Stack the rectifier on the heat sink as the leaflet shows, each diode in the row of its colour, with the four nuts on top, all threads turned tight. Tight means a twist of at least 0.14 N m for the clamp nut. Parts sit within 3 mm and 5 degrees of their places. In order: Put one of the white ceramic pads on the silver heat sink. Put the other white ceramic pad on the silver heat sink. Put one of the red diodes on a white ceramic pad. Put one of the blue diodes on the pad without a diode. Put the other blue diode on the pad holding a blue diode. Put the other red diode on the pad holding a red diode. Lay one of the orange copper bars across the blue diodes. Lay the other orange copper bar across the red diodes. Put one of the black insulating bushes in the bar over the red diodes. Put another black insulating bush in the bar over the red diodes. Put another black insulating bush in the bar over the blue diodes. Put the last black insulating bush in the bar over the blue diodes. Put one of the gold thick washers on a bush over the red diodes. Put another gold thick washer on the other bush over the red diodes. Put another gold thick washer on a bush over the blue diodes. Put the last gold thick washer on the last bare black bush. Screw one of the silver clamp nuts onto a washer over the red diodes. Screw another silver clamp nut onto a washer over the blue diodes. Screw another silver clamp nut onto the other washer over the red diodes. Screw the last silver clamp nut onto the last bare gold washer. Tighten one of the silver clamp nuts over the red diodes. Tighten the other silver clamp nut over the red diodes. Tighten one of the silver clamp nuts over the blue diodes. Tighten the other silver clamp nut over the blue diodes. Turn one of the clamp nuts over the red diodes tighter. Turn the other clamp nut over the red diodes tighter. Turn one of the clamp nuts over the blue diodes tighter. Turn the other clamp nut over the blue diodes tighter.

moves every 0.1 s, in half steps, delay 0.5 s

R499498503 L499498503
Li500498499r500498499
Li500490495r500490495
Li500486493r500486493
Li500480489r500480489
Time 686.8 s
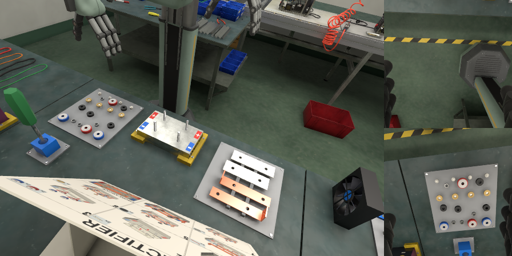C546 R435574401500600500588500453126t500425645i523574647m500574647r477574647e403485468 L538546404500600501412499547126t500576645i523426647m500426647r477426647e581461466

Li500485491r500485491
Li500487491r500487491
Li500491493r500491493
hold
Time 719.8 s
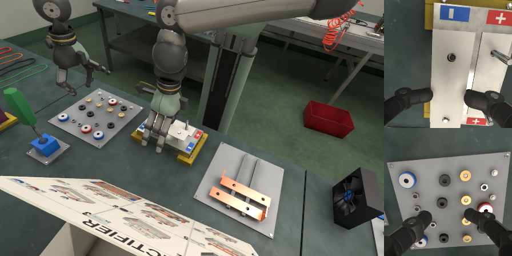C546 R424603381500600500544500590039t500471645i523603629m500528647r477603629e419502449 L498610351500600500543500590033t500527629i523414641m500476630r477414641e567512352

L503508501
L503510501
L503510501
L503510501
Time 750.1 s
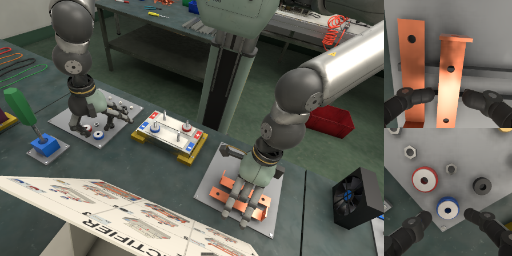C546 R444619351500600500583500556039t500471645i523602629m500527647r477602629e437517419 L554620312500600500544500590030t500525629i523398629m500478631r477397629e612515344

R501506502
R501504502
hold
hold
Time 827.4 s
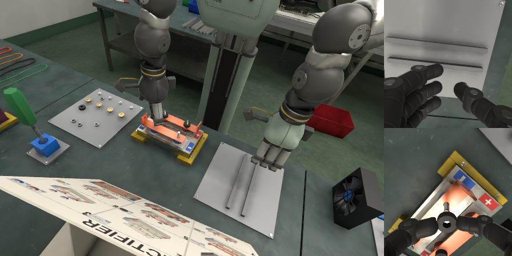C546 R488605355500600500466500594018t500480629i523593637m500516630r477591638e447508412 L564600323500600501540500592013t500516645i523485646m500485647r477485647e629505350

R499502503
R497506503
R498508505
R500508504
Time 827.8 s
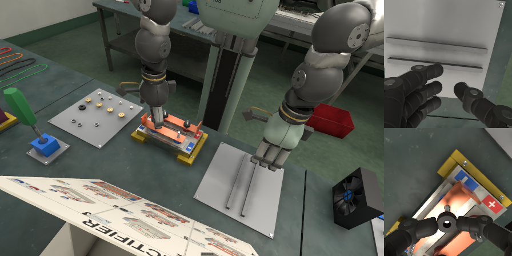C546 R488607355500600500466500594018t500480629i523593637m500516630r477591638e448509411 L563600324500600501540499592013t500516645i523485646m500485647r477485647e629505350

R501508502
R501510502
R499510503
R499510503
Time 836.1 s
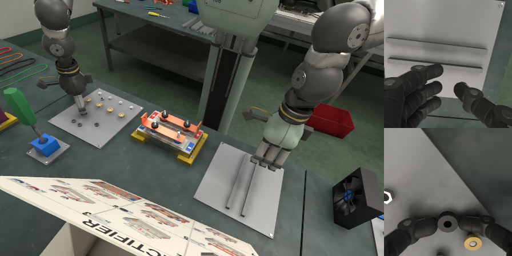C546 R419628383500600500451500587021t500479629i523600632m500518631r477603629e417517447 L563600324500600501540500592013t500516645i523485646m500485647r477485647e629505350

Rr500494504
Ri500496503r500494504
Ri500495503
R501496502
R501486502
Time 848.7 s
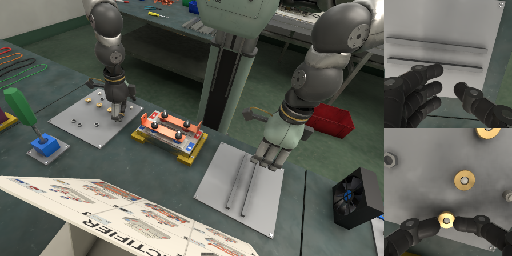C546 R455626376500600500501500600014t500482628i523593637m500513630r477593637e426514432 L563600324500600501540499592013t500516645i523485646m500485647r477485647e629505350

R544416490e521450489
R566440482e534468468
R586468476e542486451
R596486474e554498438
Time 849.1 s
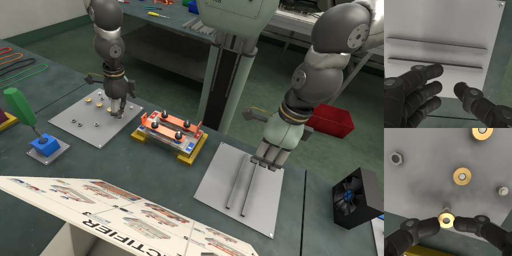C546 R456622376500600500501500600014t500482628i523593637m500513630r477591638e425511433 L563600324500600501540499592013t500516645i523485646m500485647r477485647e629505350

R599496473e559504435
R600498475e565506438
R598498475e565504444
R598500475
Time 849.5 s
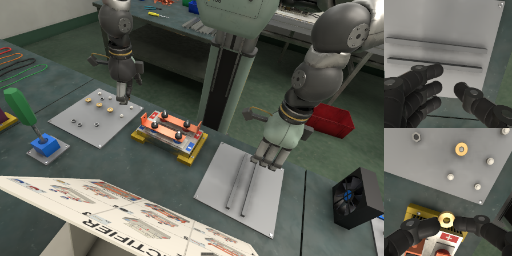C546 R465603373500600499501501600013t500482629i523593637m500513631r477591638e430501431 L563600324500600501540500592013t500516645i523485646m500485647r477485647e629505350

R596500476
R585506479
R569516483
R537522491
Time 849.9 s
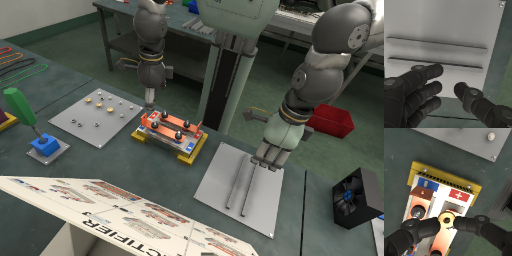C546 R484602367500600500501500600013t500483629i523593637m500514631r477591638e442501418 L563600323500600501540499592013t500516645i523485646m500485647r477485647e629505349

R510524498
R497516503
hold
hold
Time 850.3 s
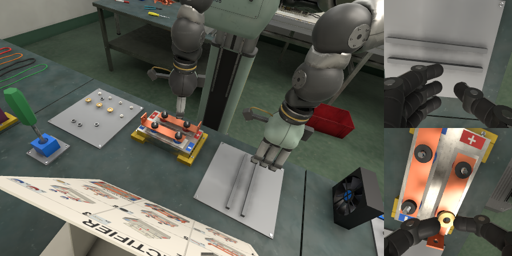C546 R508602361500600500501500600013t500483629i523593637m500514631r477591638e457503407 L564600324500600501540500592013t500516645i523485646m500485647r477485647e629505350

hold
R501498502
R501502502
R501506502
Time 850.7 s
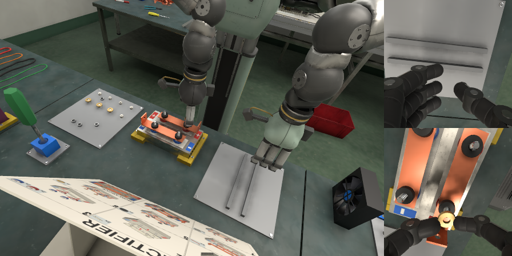C546 R513607359500600500501500600013t500483629i523593637m500514631r477591638e462506404 L563600324500600501540499592013t500516645i523485646m500485647r477485647e629505349

R501508502
R499510503
R499510503
R499510503
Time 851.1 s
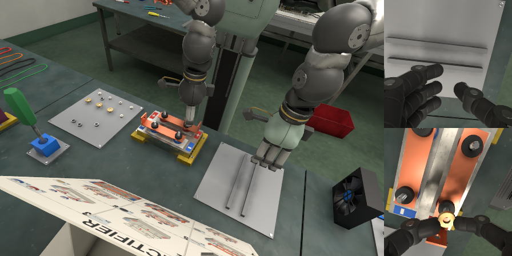C546 R513607359500600500501500600013t500483629i523593637m500514631r477591638e462506404 L564600324500600501540500592013t500516645i523485646m500485647r477485647e629505350

R499510503
R499508503
hold
R499500503
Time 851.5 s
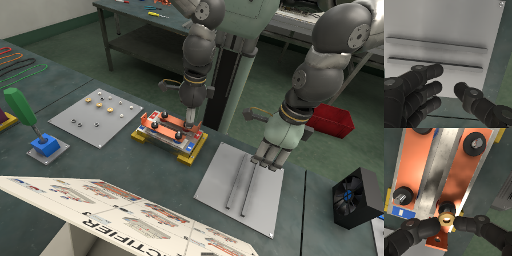C546 R514609359500600500501500600013t500483629i523593637m500514631r477591638e462507403 L563600324500600501540500592013t500516645i523485646m500485647r477485647e629505350

hold
hold
hold
hold
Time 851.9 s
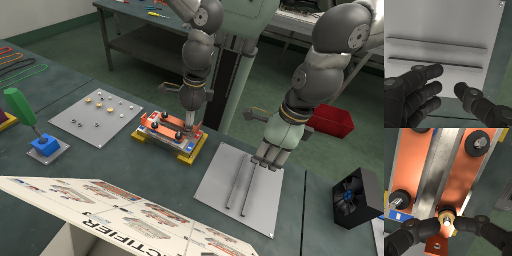C546 R514611359500600500501500600013t500483629i523593637m500514631r477591638e462509403 L563600324500600501540499592013t500516645i523485646m500485647r477485647e629505350

R497500503
hold
R497500503
hold
hold
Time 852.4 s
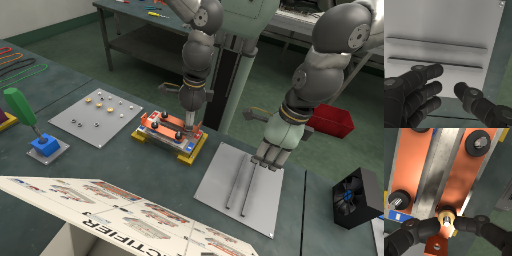C546 R514612359500600500501500600013t500483629i523593637m500514631r477591638e462509403 L563600324500600501540500592013t500516645i523485646m500485647r477485647e629505350

Rt500501500m500498499r500501499
Rt500501500m500499500r500501500
Rt500499500m500501500
Rr500501499
R499500503t500498500m500502500
Rt500498500m500502500r500499501
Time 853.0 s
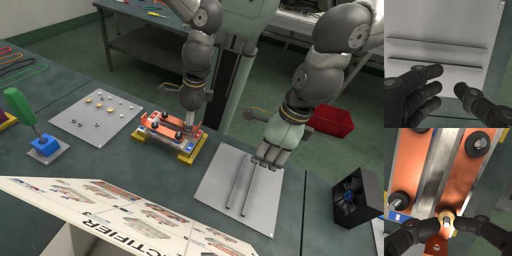C546 R513612359500600500501500600013t500482629i523593637m500513631r477591638e462509403 L563600324500600501540500592013t500516645i523485646m500485647r477485647e629505350

Rt500497500m500503500r500498502
Rt500499500i500504497m500503500r500505497
Ri500506495r500508494
Ri500507494r500509492
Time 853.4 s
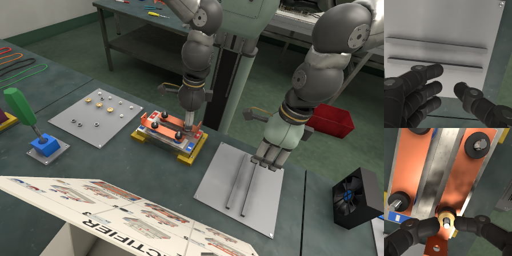C546 R513612359500600500501500600015t500482629i523593637m500514631r477591638e462509403 L563600324500600501540499592013t500516645i523485646m500485647r477485647e629505349

R499494503i500504496r500507494
R499488503i500507494r500504497
R497472503i500506495r500504497
R495454504i500507494r500504496
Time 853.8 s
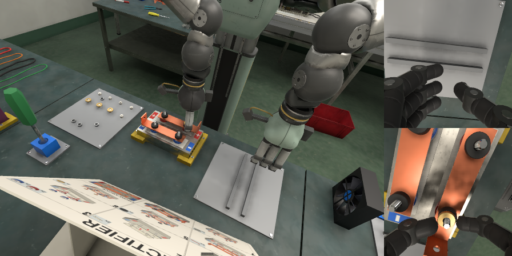C546 R513612359500600500501500600020t500480629i523595636m500517631r477593637e462509403 L563600324500600501540499592013t500516645i523485646m500485647r477485647e629505350

R472454512t500497500i500503497m500504500r500503497
R434470524i500501499r500503497e449476533
R406488534t500497500e430482545
R398496535
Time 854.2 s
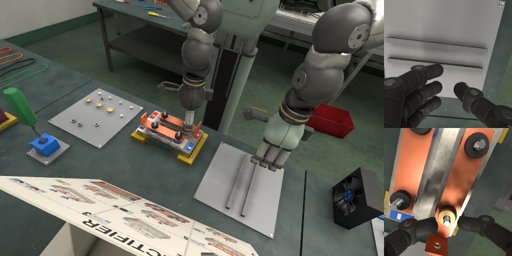C546 R513610359500600500501500600021t500480629i523598633m500518631r477599633e462508403 L563600324500600501540499592013t500516645i523485646m500485647r477485647e629505350

R398500535
R397500533
R397500533
R399500534
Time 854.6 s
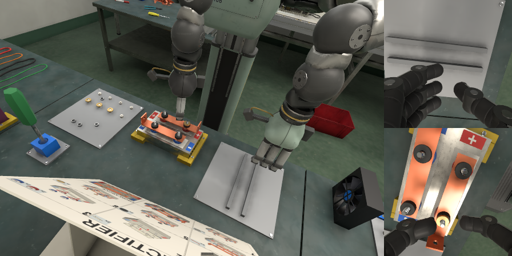C546 R503602362500600499501501600026t500478629i523602629m500521631r477599632e455503408 L564600324500600501540500592013t500516645i523485646m500485647r477485647e629505350

R398502535e452496560
R398502535
R408514533
R415540530
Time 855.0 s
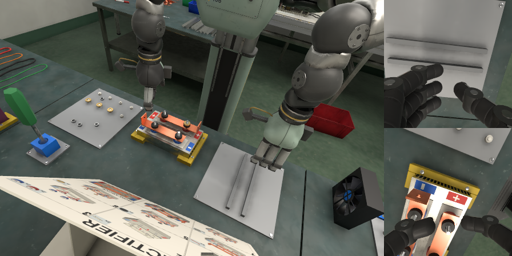C546 R481602370500600500501500600027t500477629i523603629m500522631r477599632e439501421 L563600324500600501540499592013t500516645i523485646m500485647r477485647e629505350

R434564524
R459578515
R476570510
R487546506
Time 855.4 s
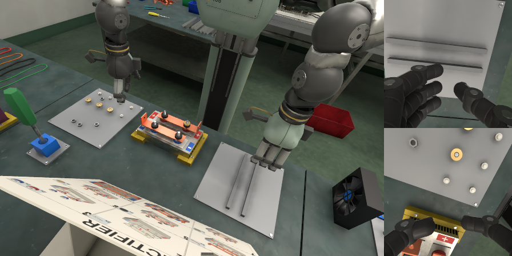C546 R458603377500600500501500600027t500477629i523603629m500522631r477599632e427501435 L563600324500600501540500592013t500516645i523485646m500485647r477485647e629505350

R493526505
hold
hold
hold
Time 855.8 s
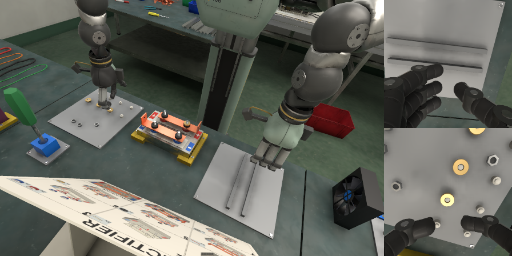C546 R446616381500600500501500600027t500477629i523603629m500522631r477599632e421509441 L563600324500600501540500592013t500516645i523485646m500485647r477485647e629505350

hold
hold
R502498499
hold
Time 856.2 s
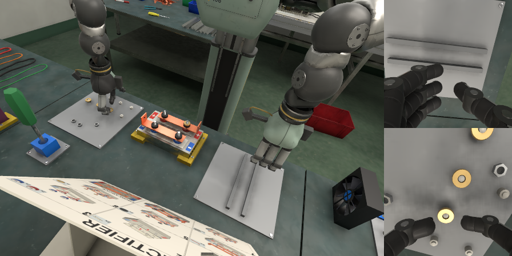C546 R444623382500600500501500600027t500477629i523603629m500522631r477599632e420512441 L563600324500600501540500592013t500516645i523485646m500485647r477485647e629505350

R503498501
hold
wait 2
R501502502
R499506503
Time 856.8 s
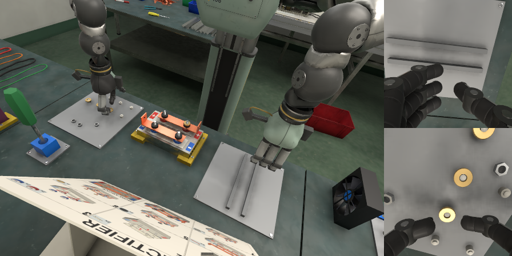C546 R444623381500600500501500600027t500477629i523603629m500522631r477599632e420512441 L563600324500600501540499592013t500516645i523485646m500485647r477485647e629505350

R500508504e505500491
R502508504
R501506502
R501508502
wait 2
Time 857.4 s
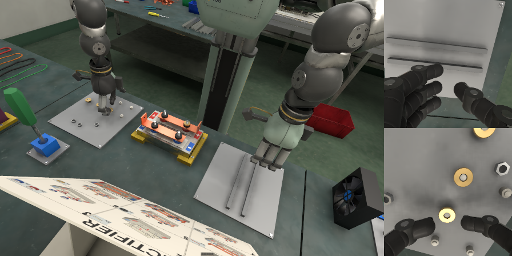C546 R444624381500600500501500600027t500477629i523603629m500522631r477599632e421513440 L563600324500600501540500592013t500516645i523485646m500485647r477485647e629505350

Rt500503500m500498500
Rt500507500m500495500
Rt500506500m500495500
Rm500495500
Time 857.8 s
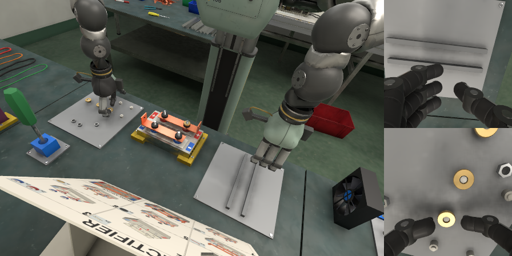C546 R444625381500600500501500600027t500477629i523603629m500522631r477599632e421513440 L563600324500600501540500592013t500516645i523485646m500485647r477485647e629505350

Rt500502500m500495500
Rt500497500m500495500
Rt500499500i500499501m500498499r500503497
Rt500500499i500496504m500497498r500499500
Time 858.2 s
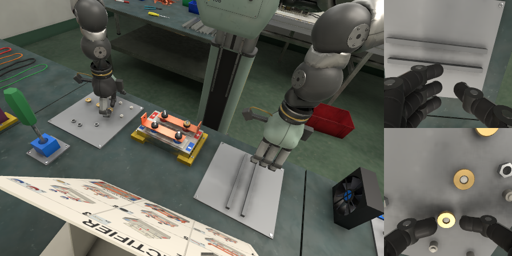C546 R444626381500600500501500600021t500480629i523603629m500519631r477599632e421513440 L563600324500600501540499592013t500516645i523485646m500485647r477485647e629505350

Ri500494505m500499498r500498502
Rt500504499i500494505m500497499r500498502
Ri500496503r500499501
Rt500503499i500499501r500498501
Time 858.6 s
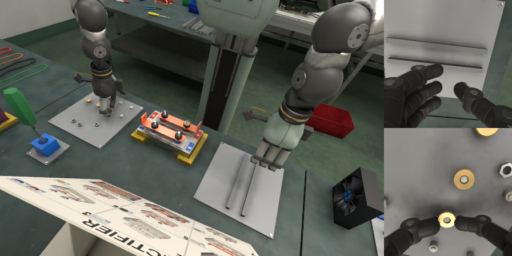C546 R444626381500600500501500600015t500482629i523603629m500515631r477599632e421513440 L563600324500600501540499592013t500516645i523485646m500485647r477485647e629505350

hold
R499498503i500501499
R499488503r500496503
R503472501t500503499m500496499r500495504
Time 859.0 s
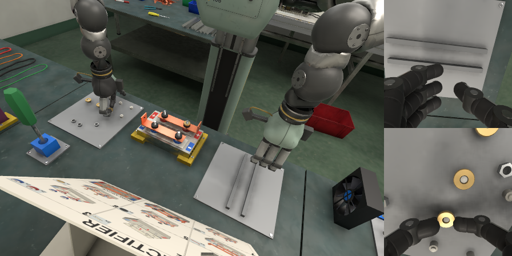C546 R444626381500600500501500600014t500482628i523595636m500513630r477596635e421513440 L563600324500600501540500592013t500516645i523485646m500485647r477485647e629505350

R509444501i500498501r500495503
R514422498i500497502r500499500
R530412494i500496502r500502498
R548416490i500496502r500499500
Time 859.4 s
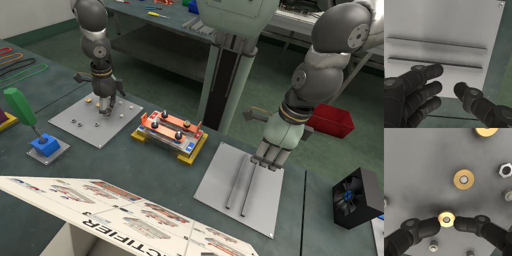C546 R444625381500600500501500600014t500482629i523594637m500514630r477593636e421513440 L563600324500600501540500592013t500516645i523485646m500485647r477485647e629505350

R574442484e532466462
R593472478i500497502r500497502
R604488473
R603496476
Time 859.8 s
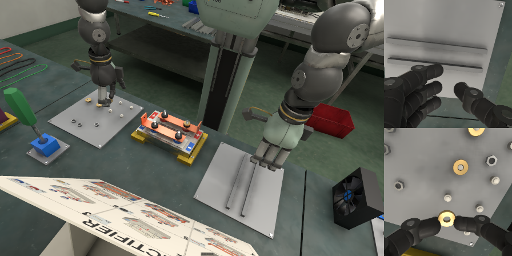C546 R447612381500600499501501600013t500483629i523591638m500514631r477589640e421507442 L563600324500600501540499592013t500516645i523485646m500485647r477485647e629505350

R601498476
R599500477e559502435
R592508480e560504442
R579514481
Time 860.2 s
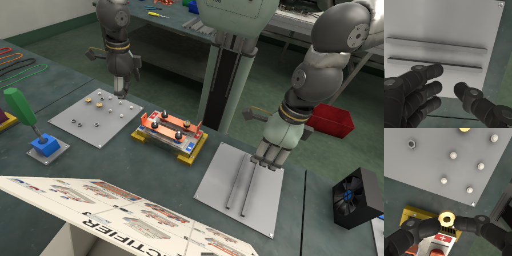C546 R464602376500600500501500600013t500483629i523587640m500514631r477588640e426500436 L563600324500600501540499592013t500516645i523485646m500485647r477485647e629505350

R546522491
R513524499
R497516503
hold
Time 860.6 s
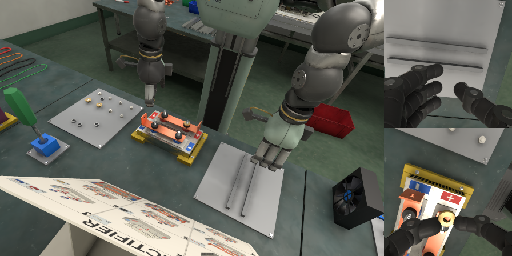C546 R486602371500600500501500600013t500483629i523586641m500514631r477587641e438500422 L563600324500600501540500592013t500516645i523485646m500485647r477485647e629505349

hold
R501498502
hold
R501502502
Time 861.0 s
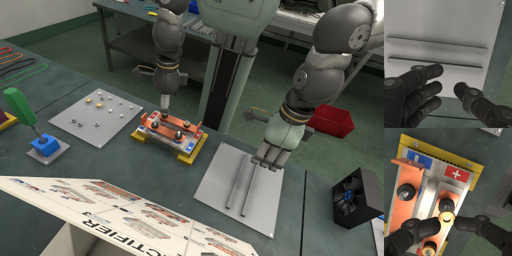C546 R495607368500600500501500600013t500483629i523586641m500514631r477587641e445503414 L564600323500600501540499592013t500516645i523485646m500485647r477485647e629505350

R501506502
R501506502
R499506503
R499508503
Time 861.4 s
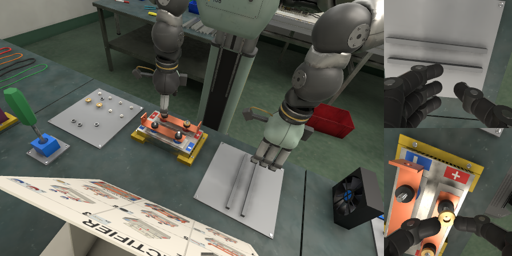C546 R495607368500600500501500600013t500483629i523586641m500514631r477587641e445504414 L563600324500600501540500592013t500516645i523485646m500485647r477485647e629505350

R499508503
R499508503
R501508502
R501508502
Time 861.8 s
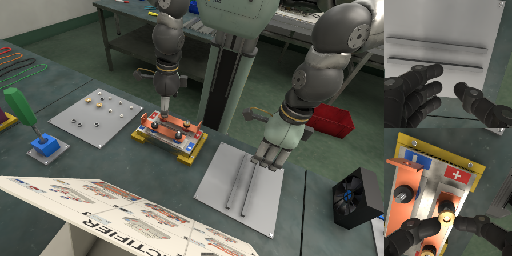C546 R495608368500600500501500600013t500483629i523586641m500514631r477587641e446505414 L563600324500600501540499592013t500516645i523485646m500485647r477485647e629505350

R499506503
R499502503
R499500503
hold
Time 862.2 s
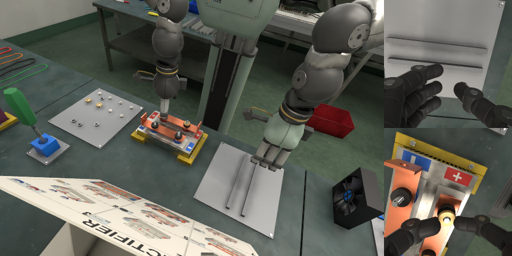C546 R495610368500600500501500600013t500483629i523586641m500514631r477587641e446506413 L563600324500600501540499592013t500516645i523485646m500485647r477485647e629505350

hold
Rt500502499m500497498
Rt500501500m500499500
Rt500499500m500501500
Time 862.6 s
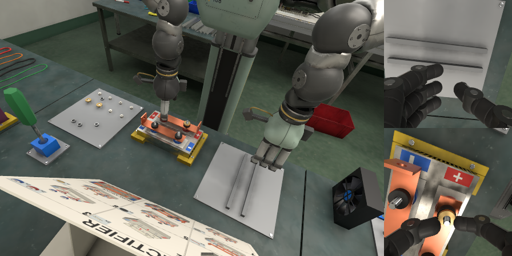C546 R495612368500600500501500600013t500483629i523586641m500514631r477587641e446507413 L563600324500600501540500592013t500516645i523485646m500485647r477485647e629505350

hold
Rt500498500m500502500
Rt500498500m500502500
Rt500497500i500504498m500504500r500504498
Rt500499500i500510493m500503500r500509494
Ri500512492r500511492
Ri500511492r500510492
R499496503i500507494r500507494
R499492503i500504497r500505496
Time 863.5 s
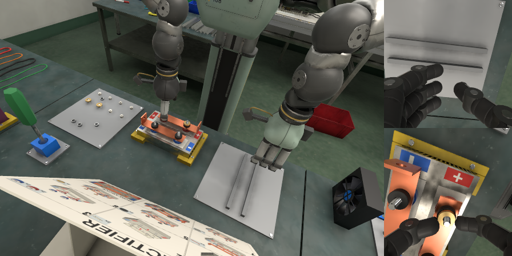C546 R495612368500600500501500600017t500481629i523586641m500516631r477587640e446507413 L563600324500600501540499592013t500516645i523485646m500485647r477485647e629505350

R499482503i500502498
R499466503i500503497
R492456506t500498500m500502500
R461464515500498500500t500496500m500504500
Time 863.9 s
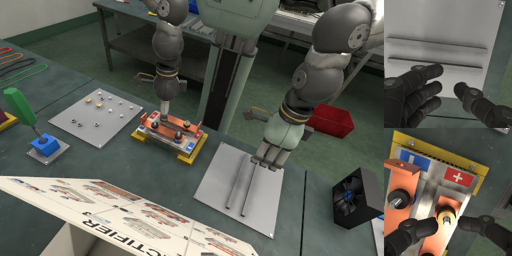C546 R495612368500600500501500600020t500480629i523600632m500518631r477599632e446507413 L563600324500600501540499592013t500516645i523485646m500485647r477485647e629505350

R428476524500496500500
R409490530500496500500
R403498533500496500500e448492557
R405500532502496499500
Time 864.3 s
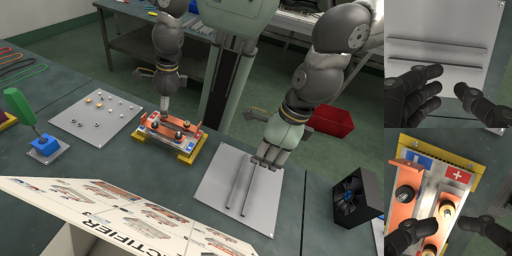C546 R495606368500600500501500600021t500480629i523602630m500518631r477603629e445505414 L563600323500600501540499592013t500516645i523485646m500485647r477485647e629505350

R406498529500496500500
R404500530500496500500
R406502529500496500500
R404504530501496502500e467502555
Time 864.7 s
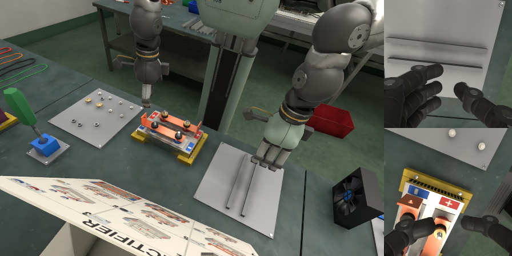C546 R478602373500600500498500600028t500477629i523603629m500522631r477603629e436501423 L563600324500600501540499592013t500516645i523485646m500485647r477485647e629505350

R410512530501496502500e476504545
R424536526500496500500e480520530
R441560519e483536516
R460572513e486552504
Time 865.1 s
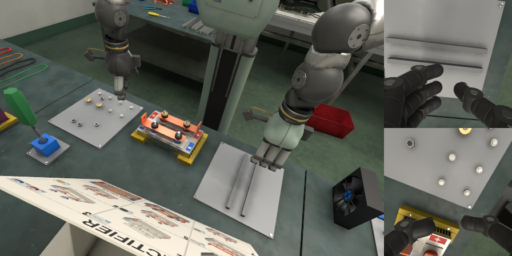C546 R457603379501600500495500600028t500476629i523603629m500522631r477603629e425501437 L563600324500600501540499592013t500516645i523485646m500485647r477485647e629505350

R474570511e490556498
R485550506
R493528503
R499512503
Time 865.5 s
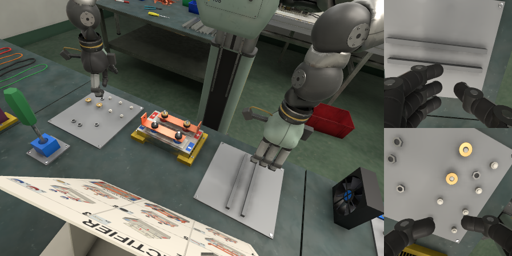C546 R440607385501600500492500600028t500476629i523603629m500522631r477603629e419503448 L563600324500600501540500592013t500516645i523485646m500485647r477485647e629505350

hold
R501498502
hold
hold
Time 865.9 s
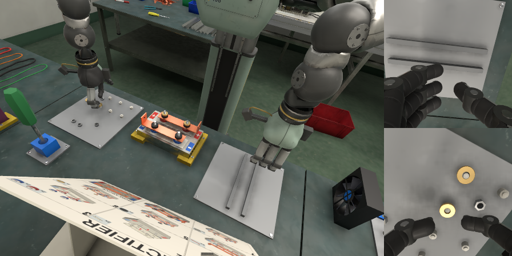C546 R433622387501600500492500600028t500476629i523603629m500522631r477603629e416513449 L563600324500600501540499592013t500516645i523485646m500485647r477485647e629505350

R501502502
R501506502
R501508502
R501506502
R501506502
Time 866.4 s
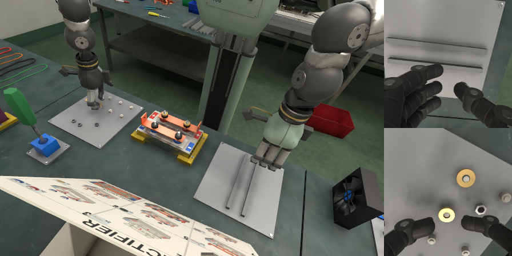C546 R433623387501600500492500600028t500476629i523603629m500522631r477603629e416514449 L563600324500600501540499592013t500516645i523485646m500485647r477485647e629505350

R501506502
hold
hold
Rt500503500m500498500
